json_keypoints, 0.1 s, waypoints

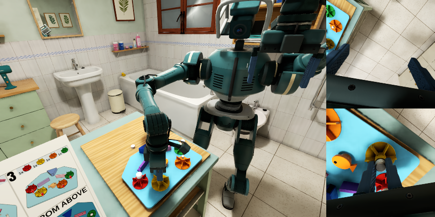R 578 -170 76, 1 0 -100, 91 42 1, 19. L 401 109 384, 0 0 -100, 0 100 0, 110. Base. Camera 885 11 527, -78 -40 -48, -43 90 -5
{"right": {"points": [577.3, -170.0, 196.0, 560.8, -178.1, 75.9, 596.0, -161.8, 76.2]}, "left": {"points": [400.6, 108.9, 503.9, 400.8, 173.8, 383.8, 401.1, 43.8, 383.9]}, "base": [0.0, 0.0, 0.000]}

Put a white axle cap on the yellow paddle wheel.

{"right": {"points": [577.9, -170.0, 184.3, 569.3, -174.3, 64.2, 587.4, -165.9, 64.3]}, "left": {"points": [402.0, 108.7, 503.9, 402.1, 173.6, 383.8, 402.3, 43.6, 383.9]}, "base": [-0.3, 0.1, 0.000]}
